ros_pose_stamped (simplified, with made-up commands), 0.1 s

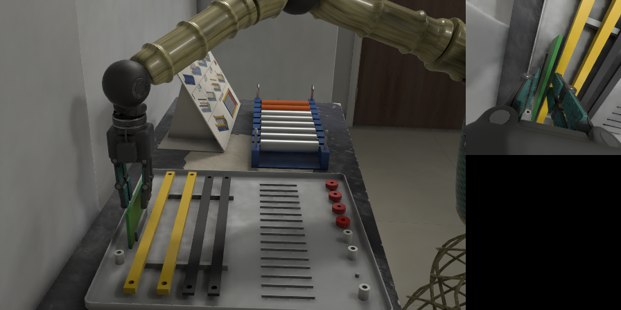R 901 93 843, 0 -1 -100, -100 5 0, 26. Base. Camera 720 989 1335, -1 -91 -41, -100 1 1
pose: {position: {x: 0.9014, y: 0.0933, z: 0.8426}, orientation: {x: 0.688, y: -0.726, z: 0.002, w: 0.003}}
gripper: {position: 0.0263}
base: {forward: 0.0000, left: 0.0000, turn_left: 0.000}

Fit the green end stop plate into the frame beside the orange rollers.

pose: {position: {x: 0.9003, y: 0.0934, z: 0.8405}, orientation: {x: 0.688, y: -0.725, z: 0.003, w: 0.002}}
gripper: {position: 0.0258}
